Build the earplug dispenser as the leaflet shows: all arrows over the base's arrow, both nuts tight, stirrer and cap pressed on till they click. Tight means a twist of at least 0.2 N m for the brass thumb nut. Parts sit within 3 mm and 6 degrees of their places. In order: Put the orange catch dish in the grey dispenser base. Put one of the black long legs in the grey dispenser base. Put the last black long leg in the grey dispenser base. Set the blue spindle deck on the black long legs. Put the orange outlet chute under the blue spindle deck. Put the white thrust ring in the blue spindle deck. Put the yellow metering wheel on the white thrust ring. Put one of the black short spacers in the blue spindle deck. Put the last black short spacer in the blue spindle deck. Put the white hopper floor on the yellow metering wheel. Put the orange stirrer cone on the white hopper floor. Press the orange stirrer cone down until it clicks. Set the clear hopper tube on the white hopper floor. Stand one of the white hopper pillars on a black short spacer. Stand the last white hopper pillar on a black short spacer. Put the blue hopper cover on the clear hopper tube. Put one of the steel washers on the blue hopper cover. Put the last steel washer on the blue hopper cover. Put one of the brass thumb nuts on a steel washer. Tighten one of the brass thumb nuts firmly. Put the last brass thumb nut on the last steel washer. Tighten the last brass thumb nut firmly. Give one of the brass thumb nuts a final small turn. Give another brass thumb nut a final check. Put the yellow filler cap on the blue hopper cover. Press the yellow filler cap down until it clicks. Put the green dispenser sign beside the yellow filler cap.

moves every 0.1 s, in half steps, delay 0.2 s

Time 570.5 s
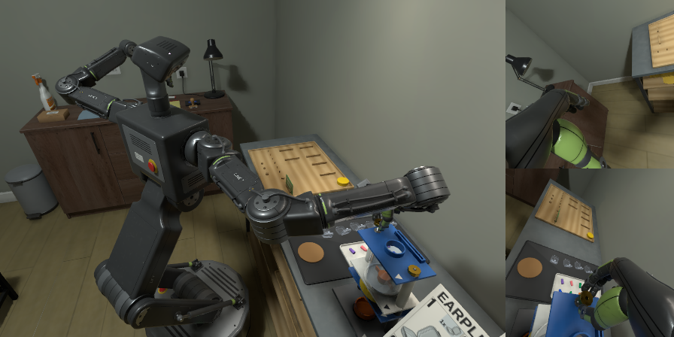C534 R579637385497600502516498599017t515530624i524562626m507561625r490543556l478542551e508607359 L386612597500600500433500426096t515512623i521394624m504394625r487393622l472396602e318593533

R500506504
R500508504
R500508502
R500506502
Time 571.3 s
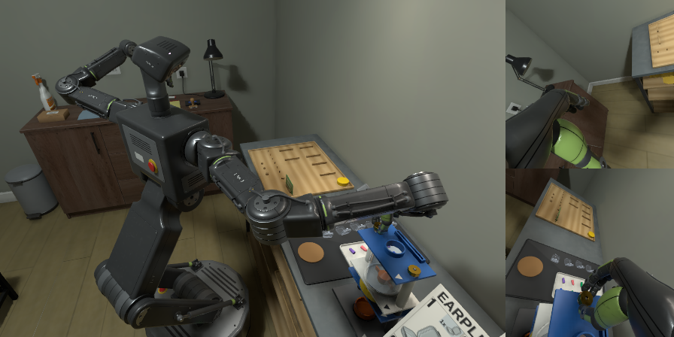C534 R579641385498600502516498599017t515530624i524562626m507562625r490543556l478542551e508607359 L386612597500600500433500426096t515512623i521394624m504394625r487393622l472396602e318593533

R500498502
hold
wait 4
R498500500500516500500
R496500500500536500500t503517495i498489496m499493497
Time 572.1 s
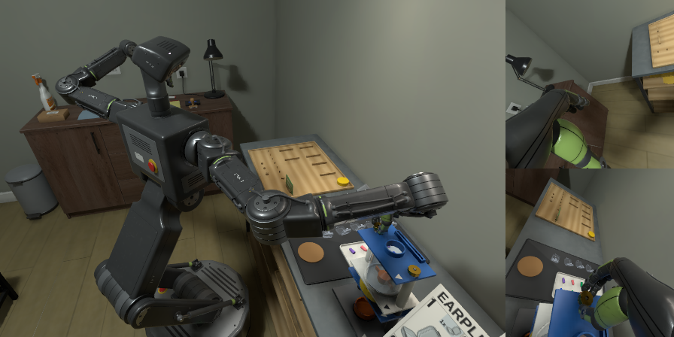C534 R579641385498600502516498599017t515530624i524562626m507562625r490543556l478542551e508607359 L386612597500600500433500426096t515512623i521394624m504394625r487393622l472396602e318593533

R496500500498564502500m499492497
R498500500498588504500t505518495
R498500500498600502500
R498500500498600502500
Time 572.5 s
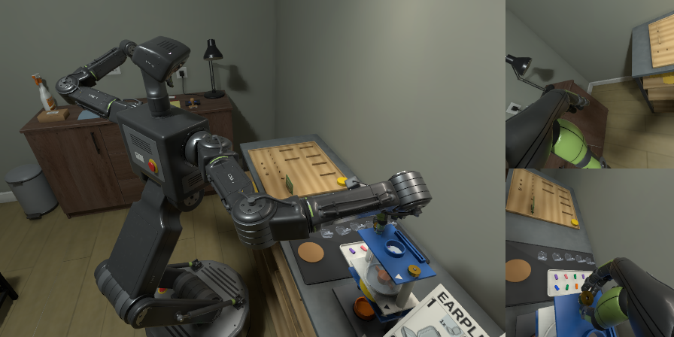C534 R579641385497600502556500583017t514530624i524562625m506562625r490543556l478542551e496605354 L386612597500600500433500426096t515512623i521394624m504394625r487393622l472396602e318593533

R498500502498594502500
R498500504498588502500
R498500504498586502500
R498500504498582502500e500424526
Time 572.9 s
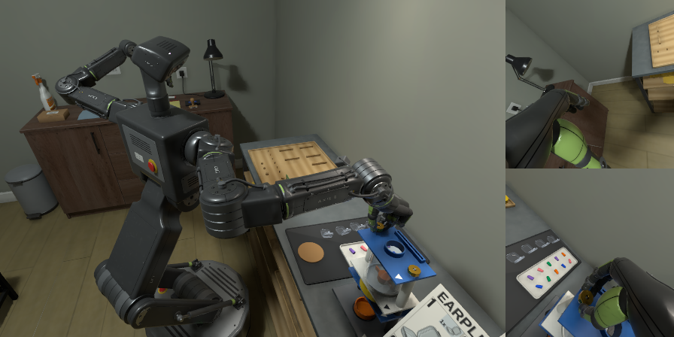C534 R578641384497600502598502519017t515531624i524563626m506562625r490543556l478542551e485591354 L386612597500600500433500426096t515512623i521394624m504394625r487393622l472396602e318593533

R498500504498584502500e516456521
R498500504498590502500e536476519
R500500504498598502500
R500500504498602502500
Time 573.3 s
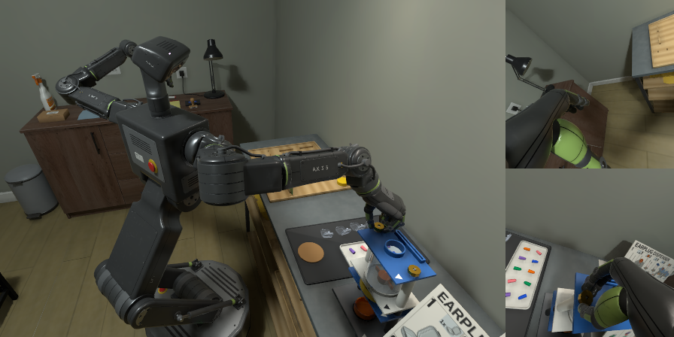C534 R578641385497600503593504465017t516531624i524563626m506562625r490543556l478542551e488580358 L386612597500600500433500426096t515512623i521394624m504394625r487393622l472396602e319593533

R502500504496600504500
R502500504496596504500
R502500504498594504500
R502500502498596502500
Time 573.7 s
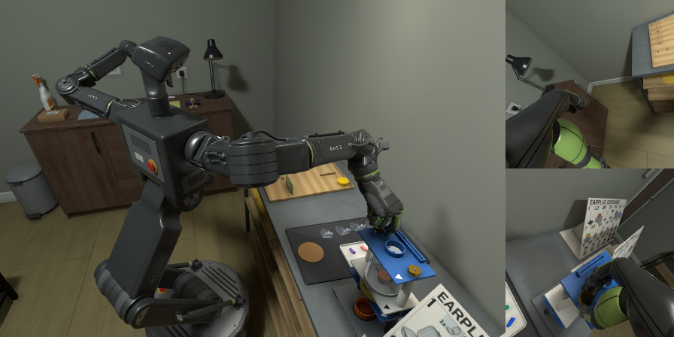C534 R578641385498600502537503407017t516530624i524563625m506561625r490543556l478542551e504577366 L386612597500600500433500426096t515512623i521394624m504394625r487393622l472396602e318593533

R502500502498598504500e574526539
R502500502498598504500e565504550
R502500502498594504500e554482559
R502500502498566502500t502518494i498488496m500493498e535478547
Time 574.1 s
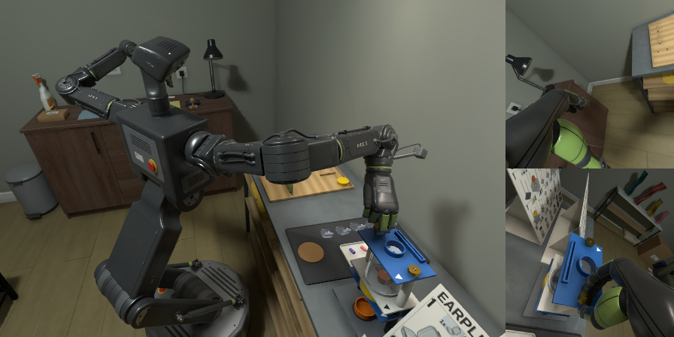C534 R578641385498600502475502403017t516530624i524562625m506561625r490543556l478542551e519580374 L386612597500600500433500426096t515512623i521394624m504394625r487393622l472396602e318593533

R502500502500526500500
hold
hold
Rt502511497i499493498m500496498e498494504
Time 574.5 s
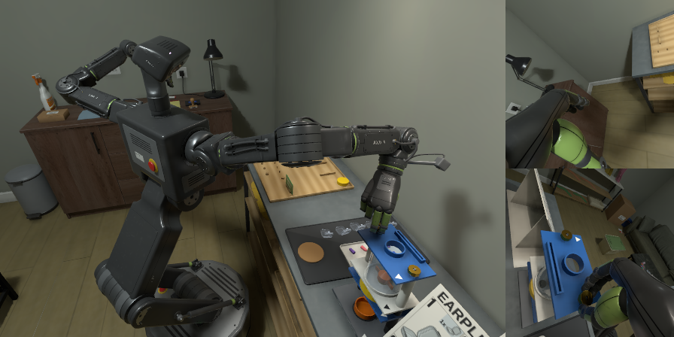C534 R578641384498600502448501415017t515530624i524562625m506561626r490543556l478542551e523578380 L386612597500600500433500426096t515512623i521394624m504394625r487393622l472396602e318593533

R502500502500494500500t500502500i500499500m500499500
R502500502500486500500t500499500i500502500m500502500e494488503
R502500500502476500500t500497500i500504500m500504500
R502500500502446498500t500493500i500507500m500510500r500499501l500499501
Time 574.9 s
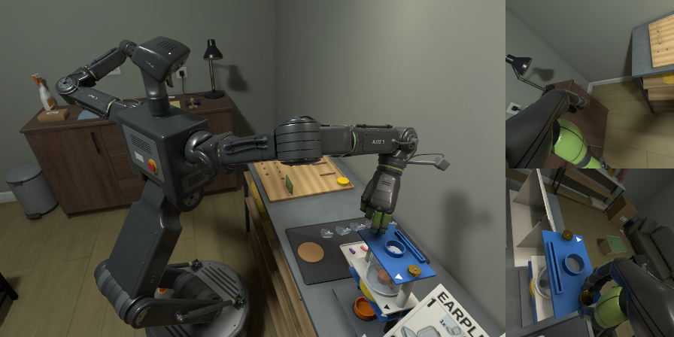C534 R578641384498600502452501412019t515529625i524564626m506562626r490543556l478542551e522576381 L386612597500600500433500426096t515512623i521394624m504394625r487393622l472396602e318593533

R502500502502416498500t500493500i499507500m500510500r500500503l501498505
R498498502502404498500t500496500i499504500m500506500r500499504l500499503
R496496500502402496500t500499500m500501500r500498507l501498505e428472465
R498496500502402496500t500501500l500500503
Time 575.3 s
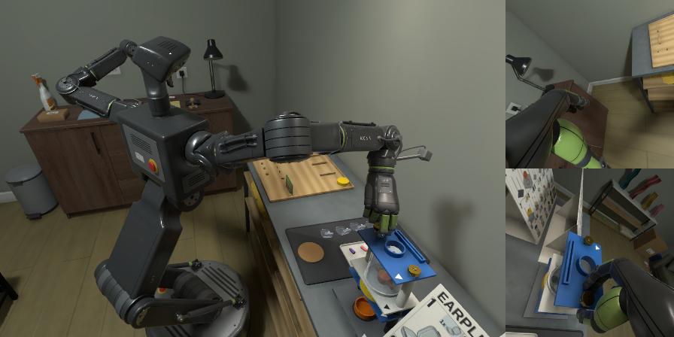C534 R579642385497600503504503400034t515522625i524571626m506572626r490542559l478541554e513571375 L386612597500600500433500426096t515512623i521394624m504394625r487393622l472396602e318593533

R500498502500400498500m500498500r500499504
R500500502500400498500r500500502l500500502
R500500502502402498500r500500502
R500498500502408498500
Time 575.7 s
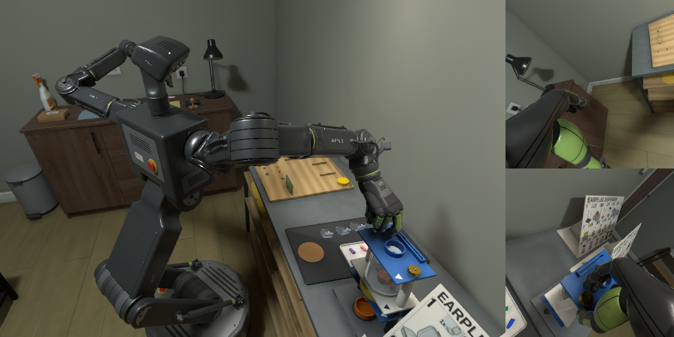C534 R578641385497600502577504437033t515523625i523571625m506570626r490540564l478540558e496570366 L386612597500600500433500426096t515512623i521394624m504394625r487393622l472396602e318593533

R502498500502412496500l501500501
R502498500502416496500
R502498500502418498500
R502500502502418498500l500499501
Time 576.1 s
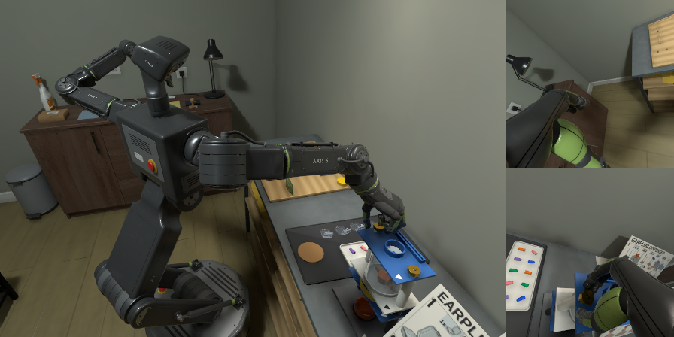C534 R578641385498600503600502496032t515523625i523571625m506570626r490540566l478540559e485578359 L386612597500600500433500426096t515512623i521394624m504394625r487393622l472396602e318593533

R502500502502418498500
R502500500500418498500
R502500500500412498500l501500500
R502500502500404498500
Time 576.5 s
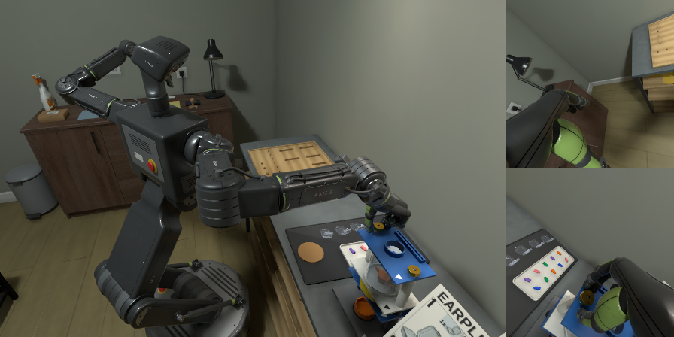C534 R578641385497600503588501548032t515523625i523571625m506570626r490540566l478539560e486594353 L386612597500600500433500426096t515512623i521394624m504394625r487393622l472396602e318593533

R502498502502400498500
R502498502502398496500
R502498502502400496500
R500500502500402498500
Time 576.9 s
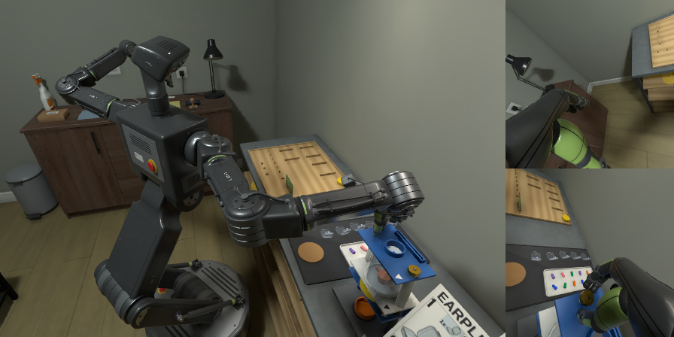C534 R579641385498600503534498594032t515523625i523571625m506570626r490540566l479539559e502605356 L386612597500600500433500426096t515512623i521394624m504394625r487393622l472396602e318593533

R500500502500432500500
R500500502498472500500
hold
hold
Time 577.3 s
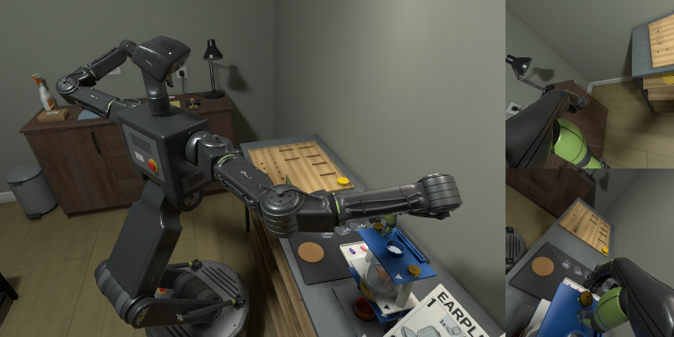C534 R579641385498600504486496599032t515523625i523571625m506570626r490540566l479539559e515607363 L386612597500600500433500426096t515512623i521394624m504394625r487393622l472396602e318593533

hold
hold
R502498502500504500500t500506500i500495500m500494500
R500498502500510500500
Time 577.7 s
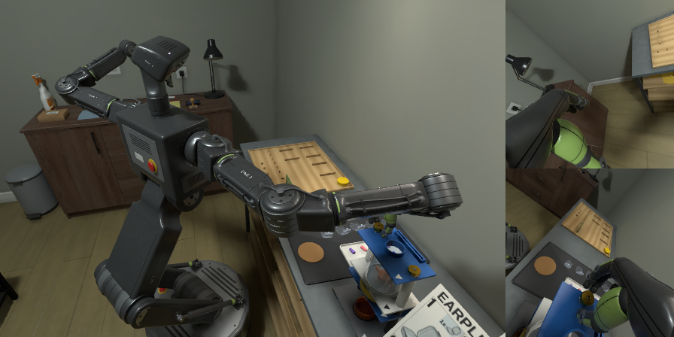C534 R579641384498600503486497599032t515523625i523571625m506570626r490540566l479539559e515606363 L386612597500600500433500426096t515512623i521394624m504394625r487393622l472396602e318593533

R498498502498520502500i500495500m500494500
R498500502498532502500t500505500i500494500m500494500
R500500500498564502500t500505500i500495500m500498499e435486466
R500498500498594502500t500500499i500494500m500499499
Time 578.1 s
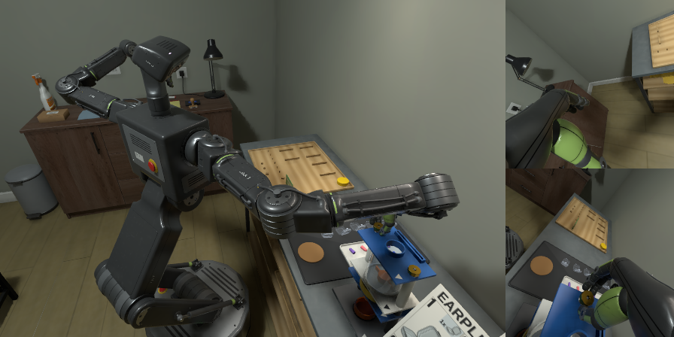C534 R579641385497600502500498600021t515529625i523565626m506565626r490540566l479539559e511606361 L386612597500600500433500426096t515512623i521394624m504394625r487393622l472396602e318593533

R498498500498606502500t501505499i500497499m500495498
R498498502498610502500t502511497i499494498m499490497r500500498l500500498
R500498500498604502500t502518494i498492496m499487495r500500497
R500498500498596500500t502518494i498491497m499486495l501500497
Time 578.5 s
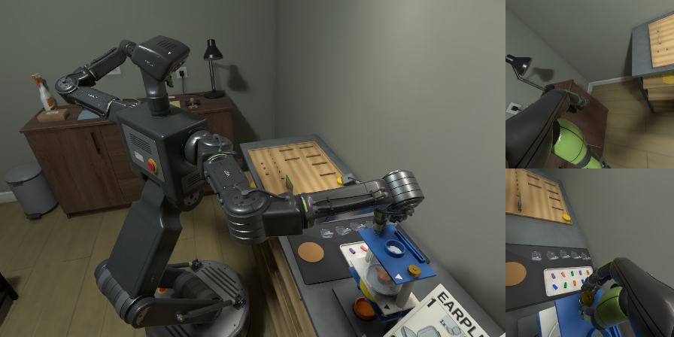C534 R578641385497600502574501567018t515531624i524563626m506565626r490540565l479539559e492600354 L386612597500600500433500426096t515512623i521394624m504394625r487393622l472396602e318593533

R500498502498588500500r500500497
R500498502498584500500m500488495r500500497l501501497
R500498502498580502500e501392548
R500498502498578502500r500500497l500500498
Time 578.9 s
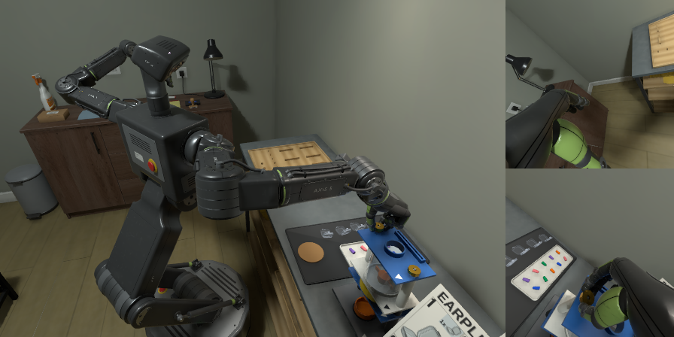C534 R578642385497600503599502516016t515532624i524563625m506564626r490540562l479539556e484581357 L386612597500600500433500426096t515512623i521394624m504394625r487393622l472396602e318593533

R500498502498578502500i498490497r500501497l500500498e527432548
R500498502498580502500
R502498500498592502500
R502498502496604504500r500501498l500501498
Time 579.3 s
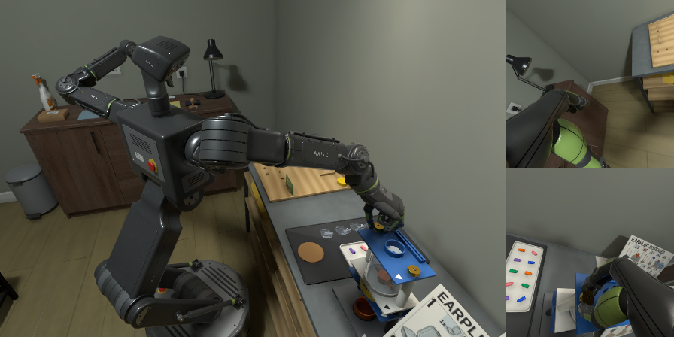C534 R578642385498600503591503459017t515531624i524562625m506564626r490541559l479540553e489565367 L386612597500600500433500426096t515512623i521394624m504394625r487393622l472396602e318593533

R502498502496608504500t501515495i498492497m500489496
R502498502498608504500t501517495i498491497
R502498502498610502500t501517494r500501499l500501499
R500498502498610502500
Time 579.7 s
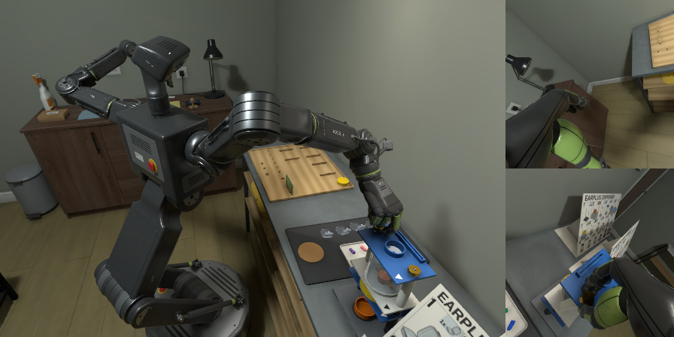C534 R578642385498600503535504406017t515531624i524562625m506563626r490541557l478541551e506561379 L386612597500600500433500426096t515512623i521394624m504394625r487393622l472396602e318593533

R500498500498610504500t502518494r500501499e573524547
R500498500498600504500
R500498502498562502500
R500498502500522500500
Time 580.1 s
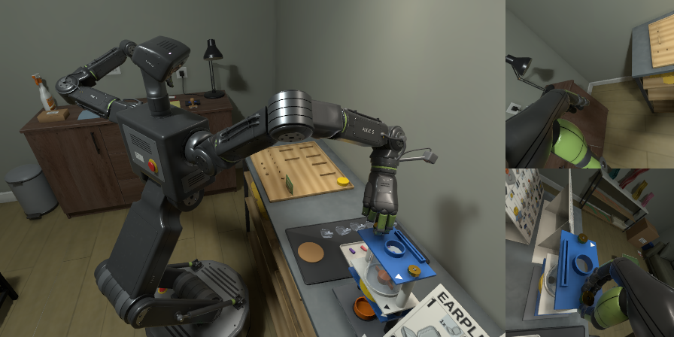C534 R579642384498600502452501412017t515531624i524562625m507564626r490542556l478542551e522566388 L386612597500600500433500426096t515512623i521394624m504394625r487393622l472396602e318593533

hold
Rt502515496i498493498m499490496r499501500
Rt501509498i499496499m500493498
R500496502500498500500t500503499i500499499m500498499r500500499
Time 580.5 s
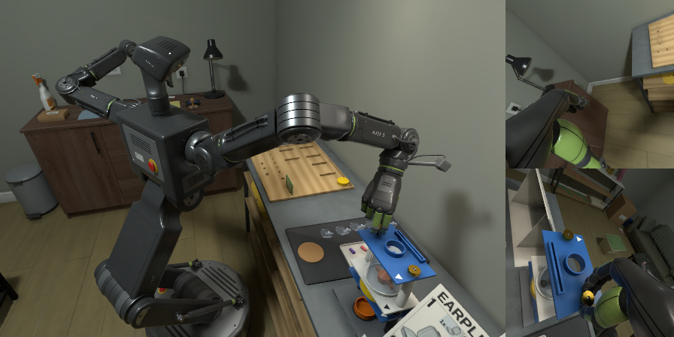C534 R579642384498600502448501414017t515531624i524562625m506563626r490543556l478542551e523567389 L386612597500600500433500426096t515512623i521394624m504394625r487393622l472396602e318593533

R500496502500494500500t500499500i500501500m501501500r501499500
R500498502500486500500t500497500i500503500m500503500
R498498502500476500500t500495500i500505500m500505500
R498498502502446498500t500493500i500507500m500507499r500499502l500499504
